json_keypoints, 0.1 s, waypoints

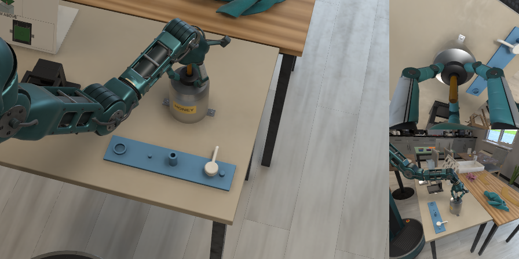R 593 210 914, 1 0 -100, -80 -60 -1, 47, tips 0 -31 152, 27 16 152, -28 16 152. Base. Camera 39 -687 2275, 29 46 -84, 85 -52 1
{"arm": {"points": [592.4, 209.4, 1033.6, 619.7, 229.8, 913.8, 566.6, 189.5, 913.4], "thumb": [0.0, -31.4, 151.8], "index": [27.3, 15.8, 151.8], "middle": [-27.7, 16.0, 152.3]}, "base": [0.0, 0.0, 0.000]}

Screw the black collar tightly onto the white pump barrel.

{"arm": {"points": [591.7, 209.1, 1033.4, 613.6, 224.4, 913.6, 571.1, 194.3, 913.3], "thumb": [0.0, -32.4, 151.8], "index": [26.3, 15.8, 151.8], "middle": [-26.7, 16.0, 152.3]}, "base": [0.2, 0.0, 0.001]}
